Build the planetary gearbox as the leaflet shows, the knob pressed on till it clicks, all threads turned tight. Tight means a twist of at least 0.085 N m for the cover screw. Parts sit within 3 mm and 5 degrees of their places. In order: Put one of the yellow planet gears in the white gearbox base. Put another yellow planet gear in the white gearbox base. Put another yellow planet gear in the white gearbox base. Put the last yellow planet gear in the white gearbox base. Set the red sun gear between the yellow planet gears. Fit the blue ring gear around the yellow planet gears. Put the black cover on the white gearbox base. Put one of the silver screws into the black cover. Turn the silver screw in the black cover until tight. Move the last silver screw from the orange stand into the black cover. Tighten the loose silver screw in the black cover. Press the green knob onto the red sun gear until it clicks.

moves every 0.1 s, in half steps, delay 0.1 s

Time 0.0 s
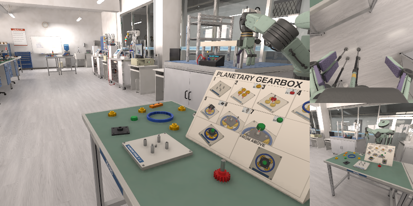C516 R632523540500600500489500599120e625488454

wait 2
B500499501
B500497502
B501495503
B501494503
B501493504
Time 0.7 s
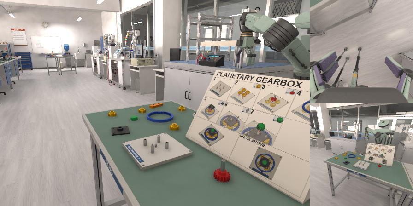C516 R631523540500600500489500599120e625488454

B501492505
B501490506
B501489507
B501487508
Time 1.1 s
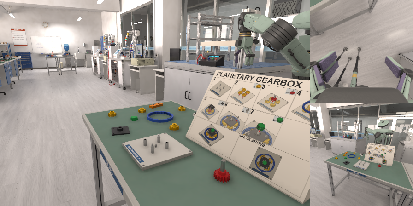C516 R630523542500600500487500599120e625488456

B501486508
B502485509
B502484510
B502482511
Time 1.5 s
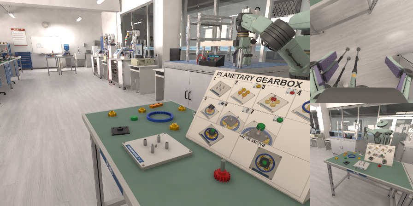C516 R628523545500600500485500599120e625488458

B502480512
B502479512
B502478513
B503477514
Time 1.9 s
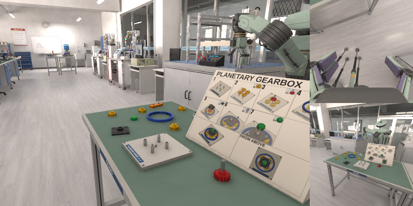C516 R624523549500600500481500598120e625488462

B503476515
B503475515
B503473516
B503472517
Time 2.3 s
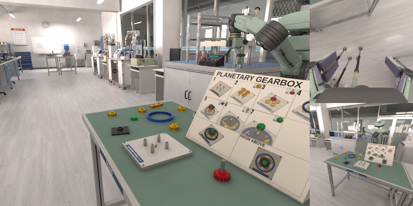C516 R620523553500600500477500597120e624488467

B503471518
B504470518
B504469519
B504468519
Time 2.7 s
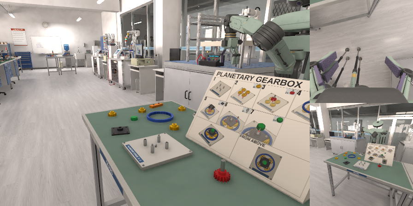C516 R614523558500600500472500596120e623488472

B504466520
B504465521
B504465522
B504464522
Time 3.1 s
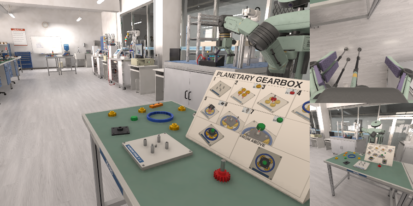C516 R608523564500600500466500594120e621488478

B504463522
B505461523
B505460524
B505461524
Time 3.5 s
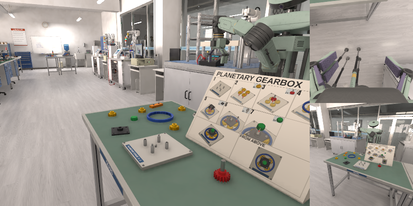C516 R600523570500600500460500592120e619488485

B505460525
B505459525
B505458525
B505457525
